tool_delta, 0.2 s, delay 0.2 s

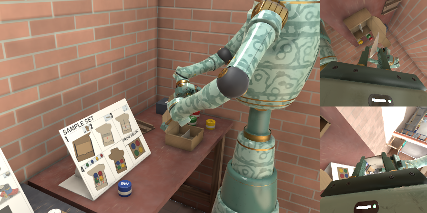R 130 545 1327, 7 59 -80, 55 -69 -46, 45. L 87 536 1252, 4 48 88, -55 -72 42, 26. Base. Camera 784, 1 37 93, 100 -1 0

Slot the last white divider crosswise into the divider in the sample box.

R500500500500500500495 L499500500500500500484 B500500500
